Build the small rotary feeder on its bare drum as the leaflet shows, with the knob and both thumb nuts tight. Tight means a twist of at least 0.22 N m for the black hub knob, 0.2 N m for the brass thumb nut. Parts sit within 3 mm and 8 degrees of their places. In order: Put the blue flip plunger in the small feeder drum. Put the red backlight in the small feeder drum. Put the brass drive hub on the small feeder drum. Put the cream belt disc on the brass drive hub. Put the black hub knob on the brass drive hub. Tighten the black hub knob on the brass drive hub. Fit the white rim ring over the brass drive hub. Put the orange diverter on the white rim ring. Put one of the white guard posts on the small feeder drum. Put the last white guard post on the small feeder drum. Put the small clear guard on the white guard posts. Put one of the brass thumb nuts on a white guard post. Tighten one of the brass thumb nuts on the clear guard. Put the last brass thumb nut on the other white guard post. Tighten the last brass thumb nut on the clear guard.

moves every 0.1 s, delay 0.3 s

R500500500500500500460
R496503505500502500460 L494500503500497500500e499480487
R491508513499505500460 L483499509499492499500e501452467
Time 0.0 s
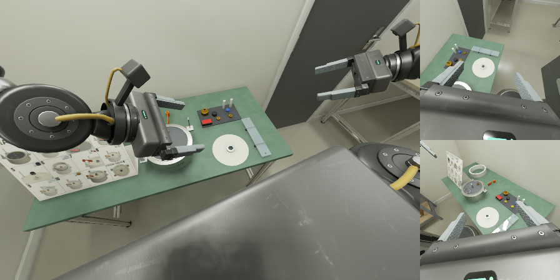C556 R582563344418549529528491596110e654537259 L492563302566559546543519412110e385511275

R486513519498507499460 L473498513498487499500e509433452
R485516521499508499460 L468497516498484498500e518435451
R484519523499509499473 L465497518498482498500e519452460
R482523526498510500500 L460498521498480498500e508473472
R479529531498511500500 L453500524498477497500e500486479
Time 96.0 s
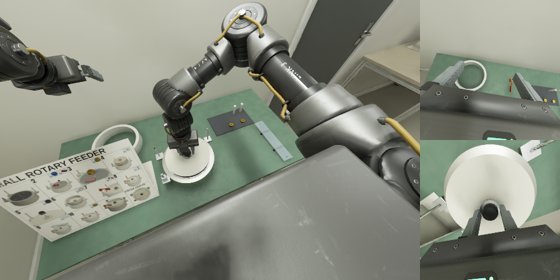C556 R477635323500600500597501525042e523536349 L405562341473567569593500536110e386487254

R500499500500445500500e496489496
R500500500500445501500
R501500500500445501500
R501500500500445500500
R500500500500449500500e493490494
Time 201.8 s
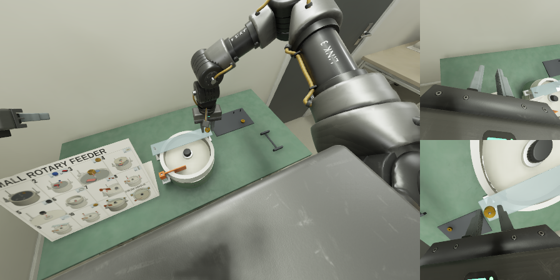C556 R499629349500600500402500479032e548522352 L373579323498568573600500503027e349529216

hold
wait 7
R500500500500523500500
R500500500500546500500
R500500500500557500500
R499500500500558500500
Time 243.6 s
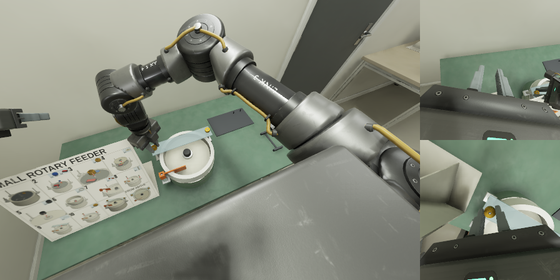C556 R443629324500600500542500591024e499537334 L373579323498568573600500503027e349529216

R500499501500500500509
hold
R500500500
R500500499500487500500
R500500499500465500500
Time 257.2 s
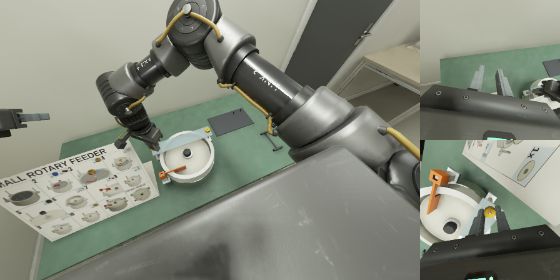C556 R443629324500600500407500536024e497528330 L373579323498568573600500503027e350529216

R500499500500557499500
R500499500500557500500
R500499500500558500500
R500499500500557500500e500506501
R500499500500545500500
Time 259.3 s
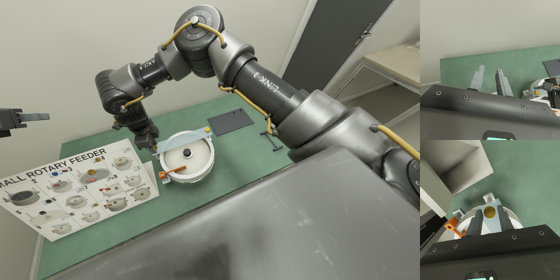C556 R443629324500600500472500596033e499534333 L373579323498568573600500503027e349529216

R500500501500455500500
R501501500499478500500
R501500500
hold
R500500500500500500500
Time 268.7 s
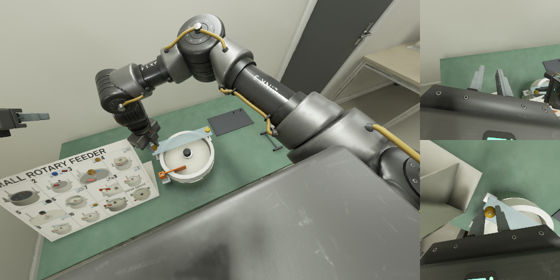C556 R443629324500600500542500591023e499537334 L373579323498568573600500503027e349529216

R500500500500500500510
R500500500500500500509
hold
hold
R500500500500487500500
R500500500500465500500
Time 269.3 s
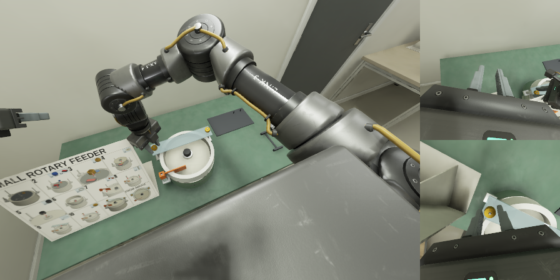C556 R443629324500600500544500590032e499537334 L373579323498568573600500503027e349529216

R501499500500449500500
R500499500500444501500
R500500500500443501500
R501500500500443500500
R501499500500443500500
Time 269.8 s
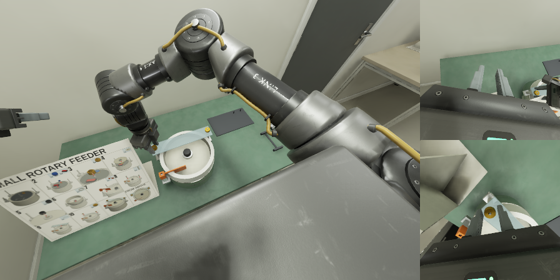C556 R443629324500600500503500600032e499534333 L373579323498568573600500503027e350529216

R500499500500443500500e498492496
R500500500500455500500
R500501500500477500500e500500500
R500500500
hold
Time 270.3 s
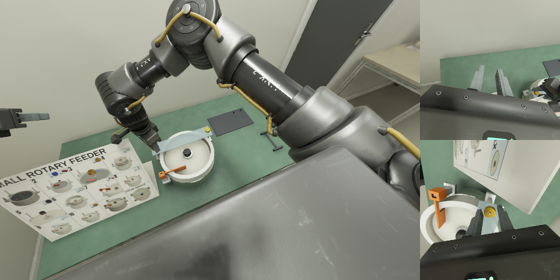C556 R443628324500600500415500553032e497528330 L373579323498568573600500503027e350529216

R500499500500500500500
R500499499500500500468
hold
R501500500
hold
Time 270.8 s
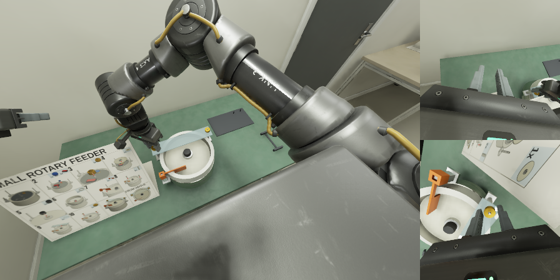C556 R443629324500600500406500535032e497528330 L373579323498568573600500503027e349529216

hold
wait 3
R500500501500521500500
R500500501500542500500
R500500501500552500500
R500500501500552500500
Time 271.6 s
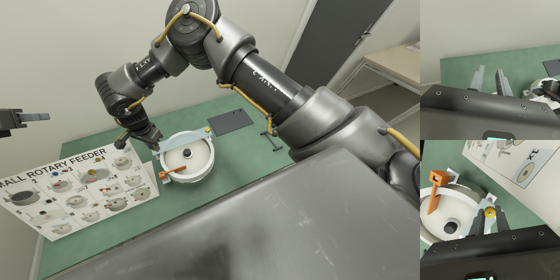C556 R443629324500600500406500535023e497528330 L373579323498568573600500503027e350529216

R500500500500553500500
R500500500500554500500
R500501500500553500500
R500501500500550500500e501507502
R500501500500533500500
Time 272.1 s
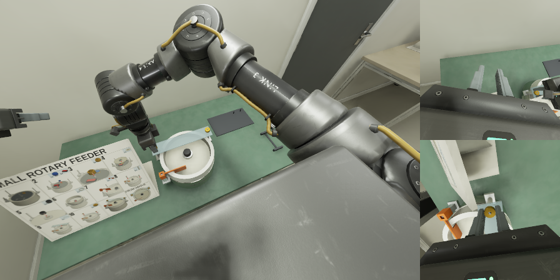C556 R443629324500600500465500594023e499534333 L373579323498568573600500503027e349529216

R500500500500513500500
R500500500500503500500
hold
hold
R501500500500509500500
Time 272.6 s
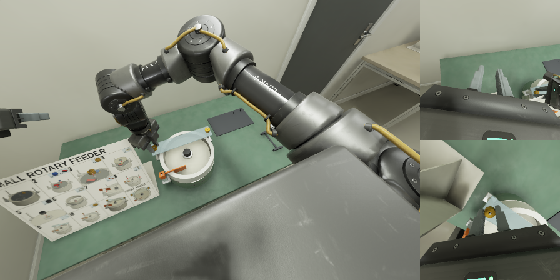C556 R443629324500600500530500596023e499538334 L373579323498568573600500503027e349529216

R501500500500515500500
R500500500500512500500
R500500500500506500500
hold
hold
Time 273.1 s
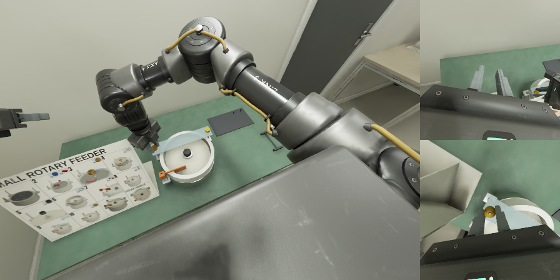C556 R443629324500600500541500591024e500538334 L373579323498568573600500503027e350529216

R500500500500501500510
R500500500500501500509
hold
hold
R500498500
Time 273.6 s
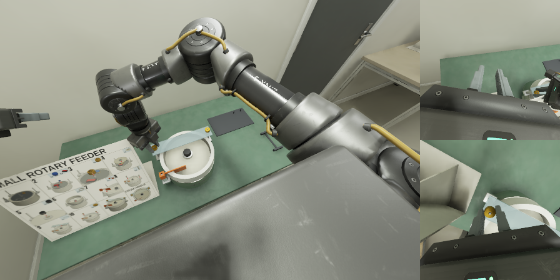C556 R443629324500600500543500590032e499539334 L373579323498568573600500503027e349529216

R500489500e501488499
R501478501e503476498
R506467505501502501500e511466501
R513461511503504503500e521466507
R519459517505505505500e531468513
R524462523506506506540e536467513
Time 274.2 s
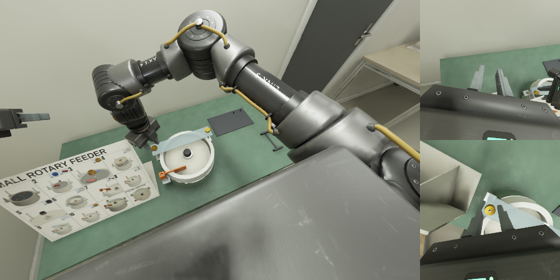C556 R443624324500600500543500590032e500534334 L373579323498568573600500503027e350529215

R529467528507507507540e543470515
R533475531508508508540e548479517
R536483533509509509527e550488518
R538490536509510510500e551494517
R538494536509510510500
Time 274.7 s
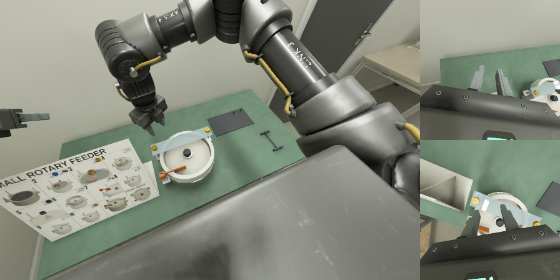C556 R453605334491599510552496585052e516517340 L373579323498568573600500503027e349529216

R539495536510510510500
R539494536510510510500
R539494536510510509500
R539495537510510509500
R539495537510510510500e550508502
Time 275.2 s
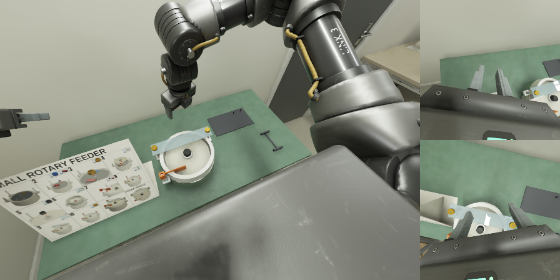C556 R473599353476593529567494574079e543514349 L373579323498568573600500503027e349529215

R540495537510510510500
R540495536510510510500
R537495532509509509500
R532496528508508508500
R524496522507506506500
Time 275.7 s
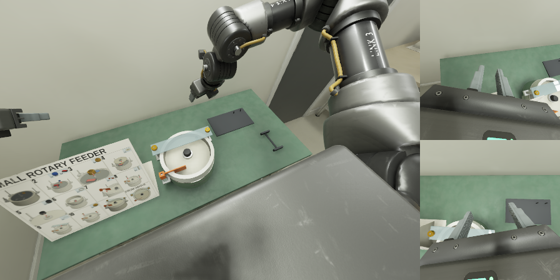C556 R493596372468581550580496559079e570518352 L373579323498568573600500503027e349529215

R516497515505504504500
R508498507502502502500
hold
R500500501
hold
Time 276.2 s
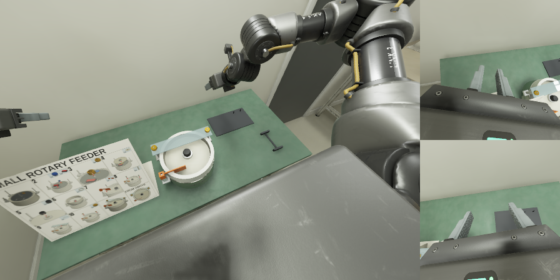C556 R508594386465569564587499548079e590526350 L373579323498568573600500503027e349529215

R500500500
hold
hold
R499500499
hold
hold
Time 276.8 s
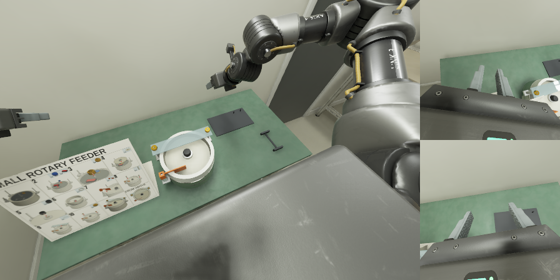C556 R509594387465568564588500548079e591526349 L373579323498568573600500503027e349529215

hold
hold
hold
hold
hold
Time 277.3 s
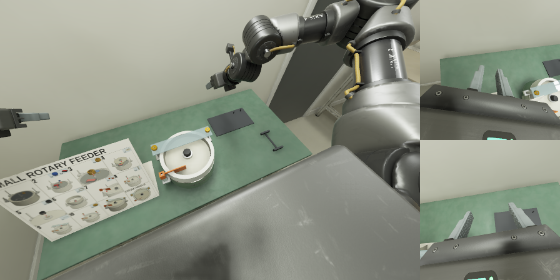C556 R508594387465568564588500548079e591526349 L373579323498568573600500503027e349529215

hold
hold
hold
hold
hold
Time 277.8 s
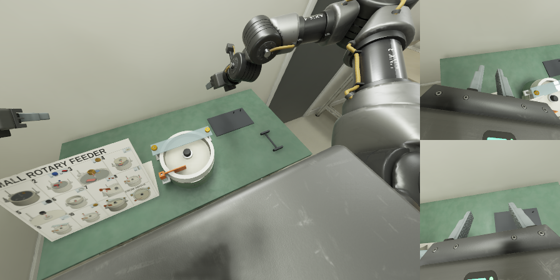C556 R508594387465568564588500548079e591526350 L373579323498568573600500503027e349529216

done
